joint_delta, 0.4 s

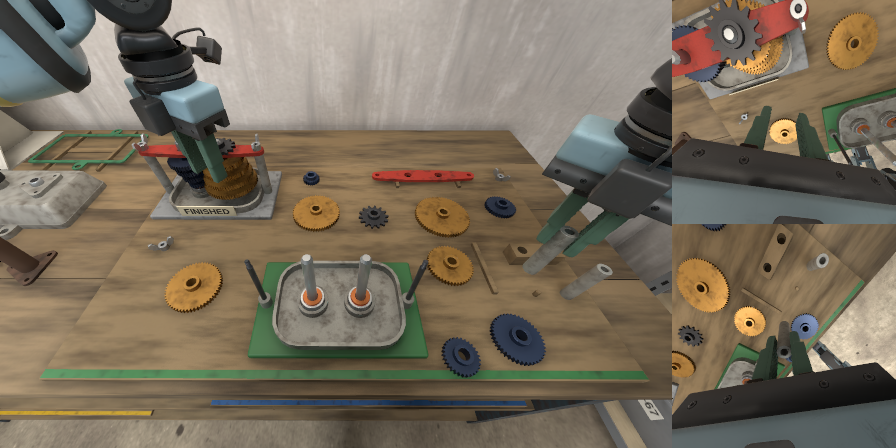R joints 152 59 -96 124 -67 98 -70, 400 -260 165, 0 -1 -100, -70 -71 1, 17. L joints 138 37 -87 93 103 -101 27, 538 194 161, 0 0 -100, -51 -86 0, 35. Torso joints 317. Base. Head 0 49. Camera 220 0 395, 66 0 -75, 0 -100 0

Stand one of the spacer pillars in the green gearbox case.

R538337541446583487615483 L500501500501500500500500 B500500500
